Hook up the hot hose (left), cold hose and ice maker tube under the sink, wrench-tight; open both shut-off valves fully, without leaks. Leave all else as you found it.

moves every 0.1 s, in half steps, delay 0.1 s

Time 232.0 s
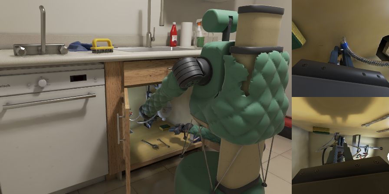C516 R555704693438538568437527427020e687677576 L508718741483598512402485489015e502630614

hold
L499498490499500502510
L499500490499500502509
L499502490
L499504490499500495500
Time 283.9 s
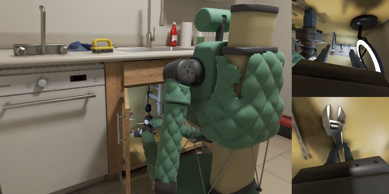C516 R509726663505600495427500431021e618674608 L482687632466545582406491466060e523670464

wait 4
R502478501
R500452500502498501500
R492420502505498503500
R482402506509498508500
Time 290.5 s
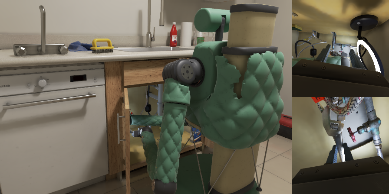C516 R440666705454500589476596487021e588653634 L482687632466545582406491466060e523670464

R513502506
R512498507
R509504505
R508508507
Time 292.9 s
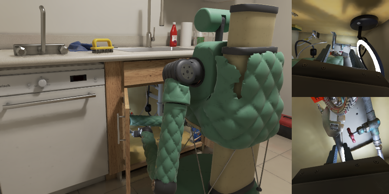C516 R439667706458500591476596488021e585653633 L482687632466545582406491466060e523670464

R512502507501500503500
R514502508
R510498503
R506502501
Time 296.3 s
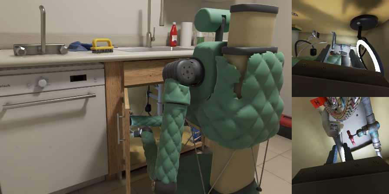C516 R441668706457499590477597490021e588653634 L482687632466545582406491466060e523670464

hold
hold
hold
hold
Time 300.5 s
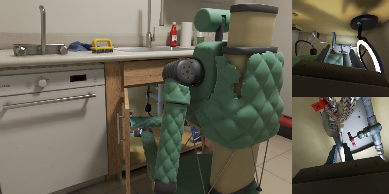C516 R442668707461495592473596494021e585652633 L482687632466545582406491466060e523670464

R503498499497498501500
R504498500497498501500
hold
R502498501
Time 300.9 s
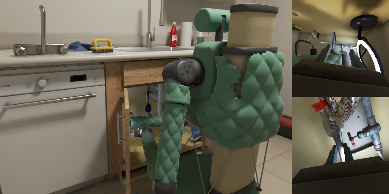C516 R442668707460496592474596492021e586653633 L482687632466545582406491466060e523670464

hold
hold
hold
R504500505498502499500
R508504510499506497500
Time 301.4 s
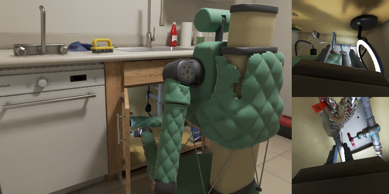C516 R442668707460497592474596492021e586653633 L482687632466545582406491466060e523670464

R510504511498504499500
R513502510498502503500
R515496509494502513500
R513484506490500520500
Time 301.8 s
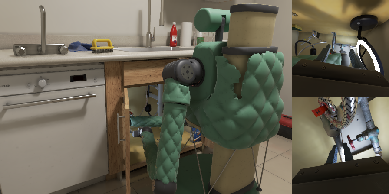C516 R444669709462498593474596491021e586653633 L482687632466545582406491466060e523670464

R511472502488498528500
R512470503488500532500
R514470504487500534500e511504502
R516470505487500534500
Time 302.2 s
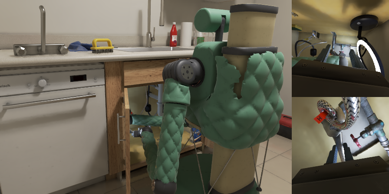C516 R446665710461500592456588481021e589655633 L482687632466545582406491466060e523670464

R517470506486500536500
R517472506487500534500
R519474507487500534500
R519474507487500534500
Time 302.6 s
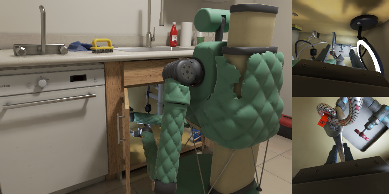C516 R449661712460502592437572471021e593657632 L482687632466545582406491466060e523670464

R522476506487500534500
R524476507487500534500
R525478508486500536500
R525480508487500534500
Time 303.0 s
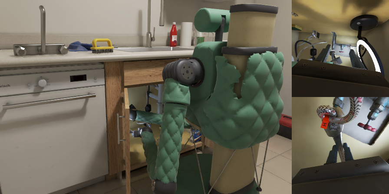C516 R453658713459503591423553464021e596659631 L482687632466545582406491466060e523670464

R524482507488500532500
R521484508491500527500
R516488505493500519500
R509490501
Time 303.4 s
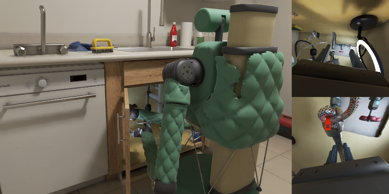C516 R457656715458504590415533459021e600661629 L482687632466545582406491466060e523670464

hold
hold
hold
hold
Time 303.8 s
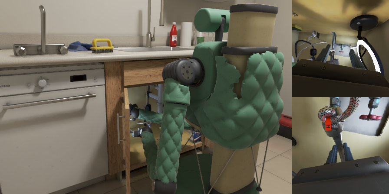C516 R457656715457504590415532459021e600662629 L482687632466545582406491466060e523670464

hold
hold
hold
hold
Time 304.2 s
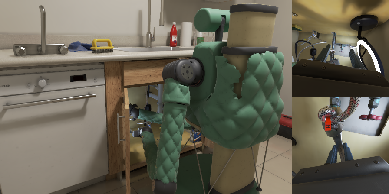C516 R457656715457504590415532459021e600662628 L482687632466545582406491466060e523670464

hold
hold
hold
hold
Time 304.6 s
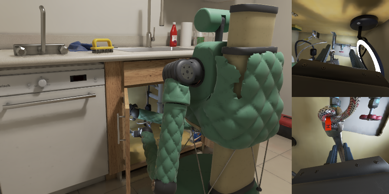C516 R457656715457504590415532459021e600662628 L482687632466545582406491466060e523670464

hold
hold
hold
hold
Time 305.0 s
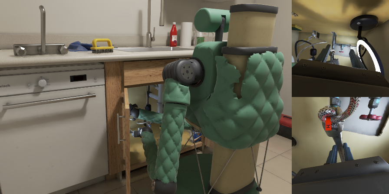C516 R457656715457504590415532459021e600662628 L482687632466545582406491466060e523670464

hold
hold
hold
hold
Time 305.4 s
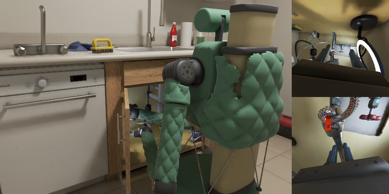C516 R457656715457504590415532459021e600662628 L482687632466545582406491466060e523670464

hold
hold
hold
hold
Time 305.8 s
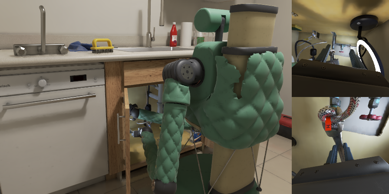C516 R457656715457504590415532459021e600662628 L482687632466545582406491466060e523670464

hold
hold
hold
hold
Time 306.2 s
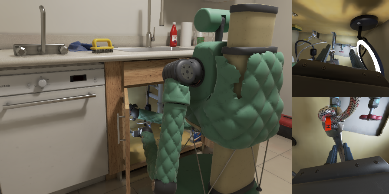C516 R457656715457504590415532459021e600662629 L482687632466545582406491466060e523670464

hold
hold
hold
hold
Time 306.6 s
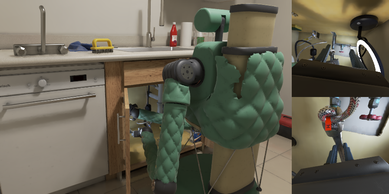C516 R457656715457504590415532459021e600662629 L482687632466545582406491466060e523670464

hold
hold
hold
hold
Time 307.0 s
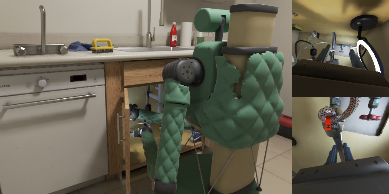C516 R457656715457504590415532459021e600662628 L482687632466545582406491466060e523670464

hold
hold
hold
hold
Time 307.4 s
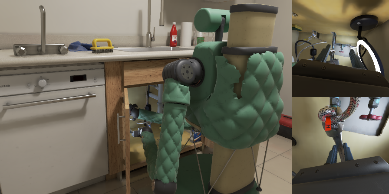C516 R457656715457504590415532458021e600662628 L482687632466545582406491466060e523670464

hold
hold
hold
hold
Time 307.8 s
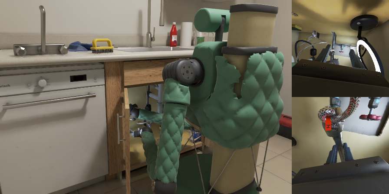C516 R457656715457504590415532458021e600662628 L482687632466545582406491466060e523670464

R511490502497500512500e505500503
R517488506492500521500e511502502
R521488508490500524500
R521490508491500523500
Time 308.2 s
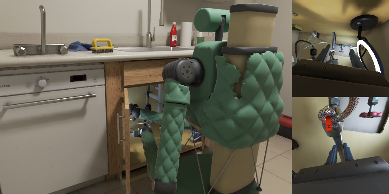C516 R459655716456504590413524457021e602662629 L482687632466545582406491466060e523670464

R516490505495502516500
hold
hold
R506492501500502504500
hold
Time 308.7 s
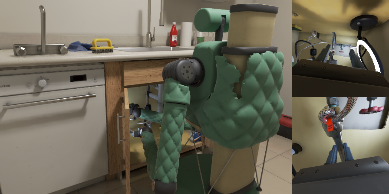C516 R460655717456504590412516456021e603663628 L482687632466545582406491466060e523670464

hold
hold
R512492503499502509500
R516492505496502514500
R517492506494502517500
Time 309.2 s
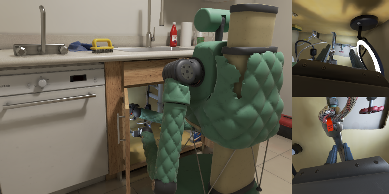C516 R460655717456504590411515456021e603663628 L482687632466545582406491466060e523670464

R516492505493502515500
R514492504496502511500
hold
hold
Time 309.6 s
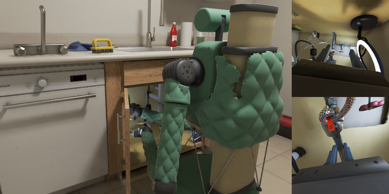C516 R462655717455504589411506455021e605664627 L482687632466545582406491466060e523670464

hold
hold
R512494503498502508500
R516494505496502514500
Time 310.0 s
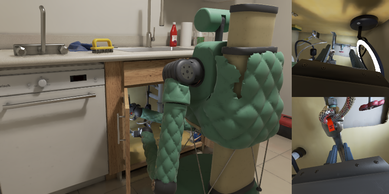C516 R462655717455504589411506455021e605664627 L482687632466545582406491466060e523670464

R517494506495502516500
R517494506495502516500
R516494505496502511500
hold
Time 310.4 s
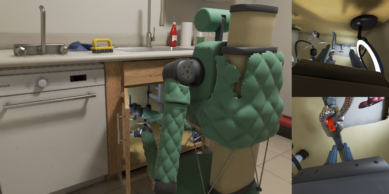C516 R463655718454504589411497455021e606665626 L482687632466545582406491466060e523670464

hold
hold
R514494504498502508500
R516496505496502514500
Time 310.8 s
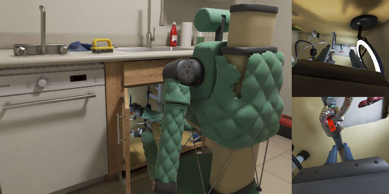C516 R464655718454504589411495454021e606665626 L482687632466545582406491466060e523670464

R519496507495504516500
R517496506494504513500
R516496505497502510500
hold
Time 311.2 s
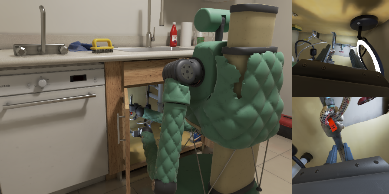C516 R465655719454503588412487454022e607666625 L482687632466545582406491466060e523670464

hold
hold
hold
hold
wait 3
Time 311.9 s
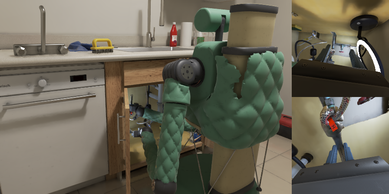C516 R465655719453503588412486454021e607666624 L482687632466545582406491466060e523670464

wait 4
R511496504500504504500
R513496506498504508500
R517498506496502511500
R519498507493502515500
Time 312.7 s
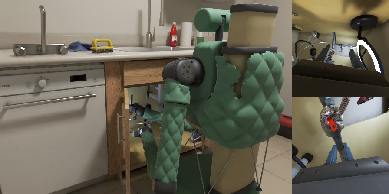C516 R466655719453503588412485454022e607666624 L482687632466545582406491466060e523670464

R519498507494504513500
R516498505497504510500
hold
hold
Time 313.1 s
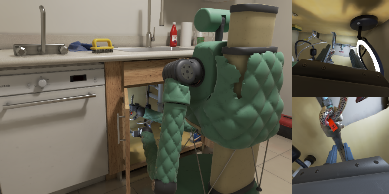C516 R466655720453503588414479454022e608666623 L482687632466545582406491466060e523670464

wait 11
R515498507
Re503500502
hold
R516498508499504506500
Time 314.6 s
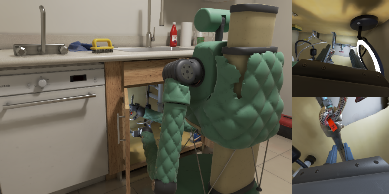C516 R466655720452503588414478454022e608666624 L482687632466545582406491466060e523670464

R520500510496504511500
R523500509494504513500
hold
R522502511
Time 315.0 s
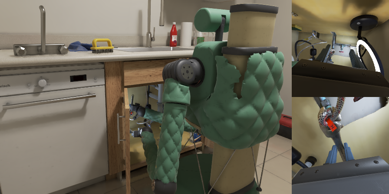C516 R466655719451502587415474453023e609666624 L482687632466545582406491466060e523670464

hold
hold
hold
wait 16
R507498504508508484500
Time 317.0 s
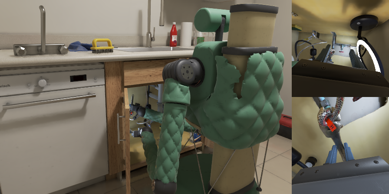C516 R466655719451502587416473453023e609667624 L482687632466545582406491466060e523670464

R497494498516510465500
R497492498512508472500
R502488501
R510484503
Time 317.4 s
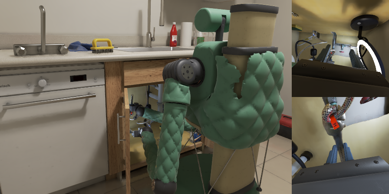C516 R466654719455503589411491455021e607665625 L482687633466545582406491466060e523670464

R510480503
R511476502e507498511
R511472502e509498512
R508478502e505498508
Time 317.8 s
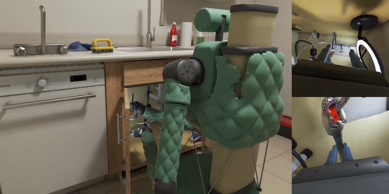C516 R468651720455504589411491456021e608665626 L482687632466545582406491466060e523670464

R503490502502500501500
hold
hold
hold
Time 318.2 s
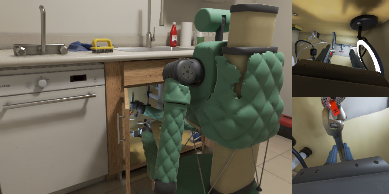C516 R468649720455503589411491456021e609665627 L482687632466545582406491466060e523670464

R501472498
R501446494500500500500
R506426475492500498500
R515430453484500492500e499502495
